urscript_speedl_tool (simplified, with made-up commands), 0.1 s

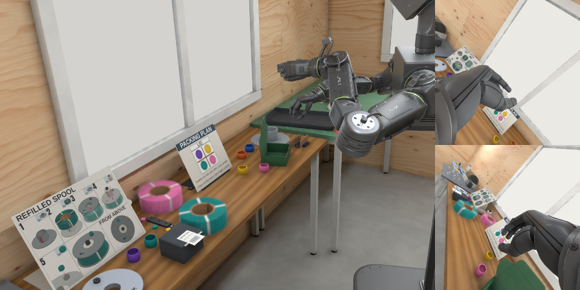R 286 608 1714, -50 85 -16, -82 -52 -25, 16, tips 12 25 104, 20 54 106, 5 53 105, -8 34 56, -18 33 51. L 197 330 1443, -33 16 93, 94 -1 34, 7, tips 13 -25 104, 13 -53 105, 5 -37 63, -8 -34 56, -18 -33 50. Base. Camera 871, -3 38 92, 100 7 0

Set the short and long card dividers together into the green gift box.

right: speedl(in_tool([0.010, -0.137, 0.087, 0.43, -0.26, -0.57]), a=5)
right: rq_move(205)
right: set_thumb([0.000, 0.000, 0.000])
right: set_index([0.000, 0.000, 0.000])
right: set_middle([0.000, 0.000, 0.000])
right: set_ring([0.000, 0.000, 0.000])
right: set_little([0.000, 0.000, 0.000])
left: speedl(in_tool([0.000, 0.000, 0.000, 0.00, 0.00, 0.00]), a=5)
left: rq_move(233)
left: set_thumb([0.000, 0.000, 0.000])
left: set_index([0.000, 0.000, 0.000])
left: set_middle([0.000, 0.000, 0.000])
left: set_ring([0.000, 0.000, 0.000])
left: set_little([0.000, 0.000, 0.000])
set_base([0.000, 0.000, 0.00])
